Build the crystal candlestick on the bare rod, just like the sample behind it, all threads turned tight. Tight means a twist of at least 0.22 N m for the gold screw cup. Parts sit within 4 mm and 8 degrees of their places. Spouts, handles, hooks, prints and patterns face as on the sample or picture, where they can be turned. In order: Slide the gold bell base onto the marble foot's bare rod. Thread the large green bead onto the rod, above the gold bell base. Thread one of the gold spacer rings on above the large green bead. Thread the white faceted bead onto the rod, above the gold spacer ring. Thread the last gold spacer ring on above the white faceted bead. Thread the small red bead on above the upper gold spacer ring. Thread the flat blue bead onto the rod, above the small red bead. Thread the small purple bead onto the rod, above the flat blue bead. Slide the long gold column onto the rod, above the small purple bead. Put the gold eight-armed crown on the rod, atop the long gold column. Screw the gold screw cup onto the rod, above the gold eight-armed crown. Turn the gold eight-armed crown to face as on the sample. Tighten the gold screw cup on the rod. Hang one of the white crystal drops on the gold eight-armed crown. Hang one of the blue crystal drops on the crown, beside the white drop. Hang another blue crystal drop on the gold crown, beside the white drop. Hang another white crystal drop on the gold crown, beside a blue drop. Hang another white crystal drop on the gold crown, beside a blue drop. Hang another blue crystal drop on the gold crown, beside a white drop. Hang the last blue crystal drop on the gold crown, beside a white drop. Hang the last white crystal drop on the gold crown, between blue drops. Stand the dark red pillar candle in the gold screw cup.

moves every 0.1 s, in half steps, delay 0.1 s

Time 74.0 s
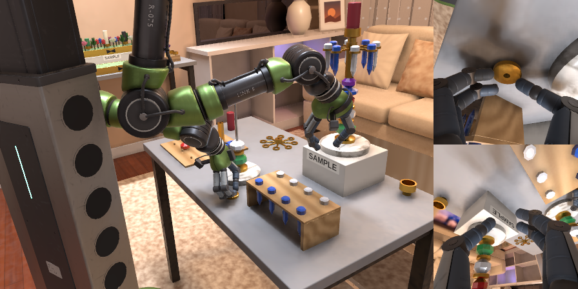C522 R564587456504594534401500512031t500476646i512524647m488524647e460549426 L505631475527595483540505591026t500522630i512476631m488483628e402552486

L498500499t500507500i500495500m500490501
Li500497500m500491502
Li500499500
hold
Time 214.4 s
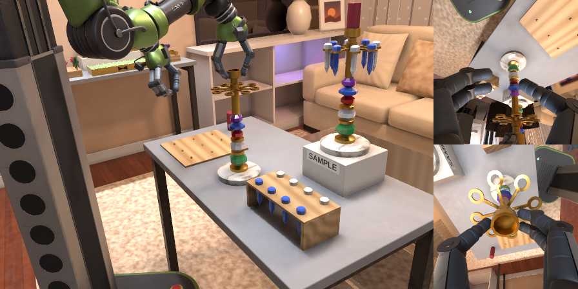C522 R510549508499600499408498460037t500471645i512526646m488525646e442512436 L463564517531594485543500590036t500527629i512474631m488474631e400491583

R501500498501516498500t500501500i500499500m500499500
R499500497501580498500t500504499i500497499m500497499
R501500498501624498500t500508498i500494498m500495498
R501502498501646498500t500508498m500494498
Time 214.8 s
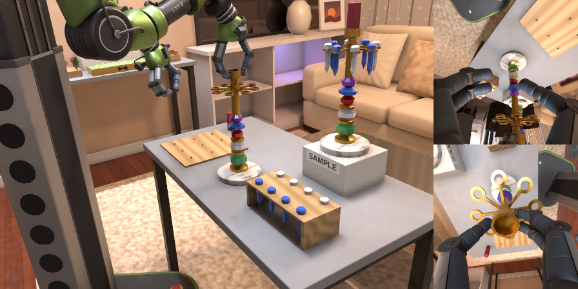C522 R510549508499600499405499468036t500471645i512524647m488524647e442512435 L463564517531594485543500590036t500527629i512474631m488474631e400491583

R501500498501652498500t500509498i500494498m500494498
R501500498499646497500t500506499i500495499m500495499
R501498498499608497500t500502500i500499500m500498500
R501498498499558497500t500499500i500501500m500501500
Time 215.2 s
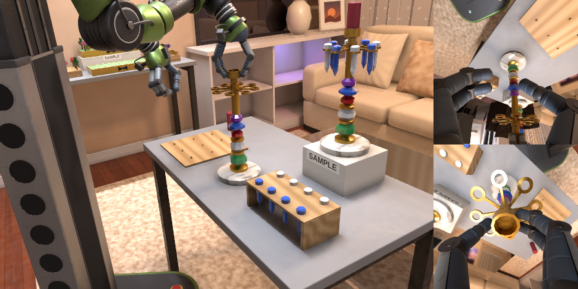C522 R510549508499600501410499544034t500472645i512524646m488524646e446509444 L463564517531594485543500590036t500527629i512474631m488474631e400491583

R501500498499484497500t500497500i500502500m500502500
R499500497500420500500t500497500i500502500m500502500
R499502497500376500500
R498502496500356500500t500501500
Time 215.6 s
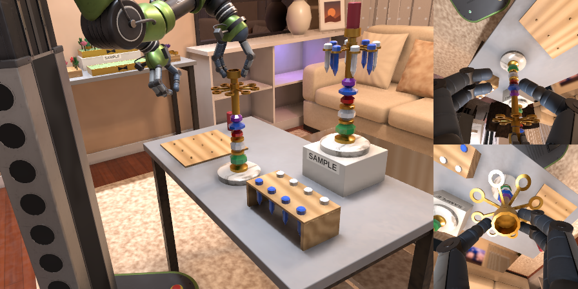C522 R510549508499600500407499537039t500470645i512527647m488526646e447509445 L463564517531594485543500590036t500527629i512474631m488474631e400491583

R498500499501350498500t500501500
R500500500502356497500t500503500i500496500m500496500
R502498501503394495500t500504500i500495500m500495500
R501500498502436497500t500499500i500495500
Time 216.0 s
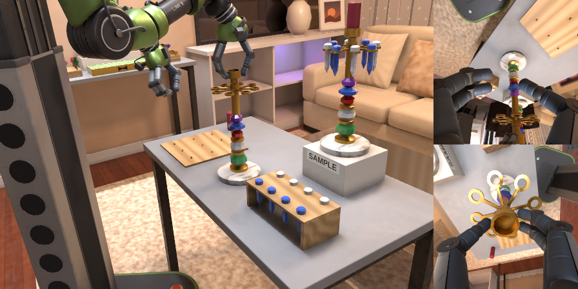C522 R510549508499600499408498460037t500470645i512525647m488525647e442512436 L463564517531594485543500590036t500527629i512474631m488474631e400491583

R501500498t500501500i500498500m500499500
Rt500504499i500495498m500497499
Rt500508498i500493498m500495498
Rm500494498
